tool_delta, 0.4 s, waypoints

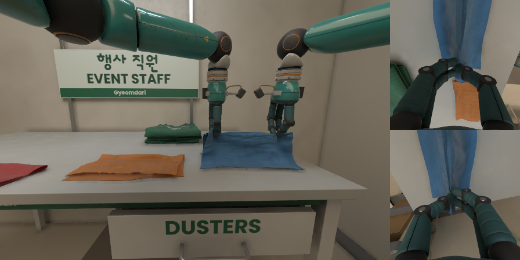R 257 66 396, 1 99 13, 7 -13 99, 0, tips 0 -8 144, 12 2 147, -12 2 146. L 65 66 409, 1 99 13, -7 13 -99, 0, tips 0 8 145, 12 -3 147, -12 -2 146. Base. Head 0 9. Camera 961, 0 15 99, 100 0 0

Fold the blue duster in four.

R499503455491501494500t500524486i500479489m500480489 L500506453509499494500t500475485i500521488m500519490 B500500500 E499500
